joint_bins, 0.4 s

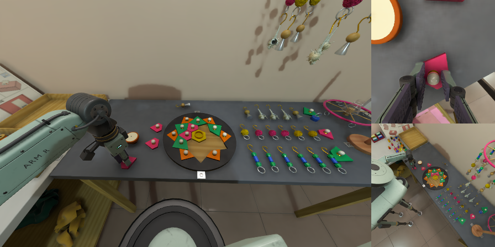R joints -95 102 73 131 -110 -95 11, 525 154 28, 0 0 -100, -76 -65 0, 25. Torso joints 608. Base. Head -13 45. Camera 235 -19 462, 69 -16 -70, -23 -97 0

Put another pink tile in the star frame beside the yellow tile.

128 128 128 128 128 128 128 0 128 128 128 128 128 128
